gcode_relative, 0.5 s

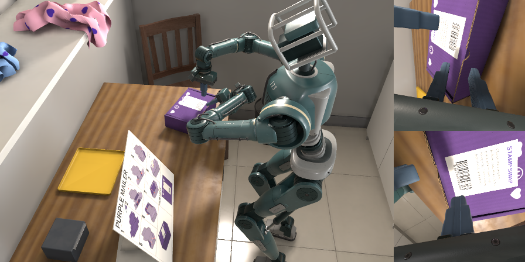R 458 -111 949, 0 0 -100, 99 -11 0, 0. L 399 -48 928, 79 -8 -60, -60 9 -80, 30. Base. Camera -23 1214 2009, 27 -68 -68, -94 -35 -2

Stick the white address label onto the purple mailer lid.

T1 G91 G1 X-9.5 Y-80.9 Z42.0 A0.1 B0.0 C0.0 S50.4
T2 G91 G1 X14.1 Y74.7 Z46.6 A0.0 B-0.3 C-7.6 S50.2
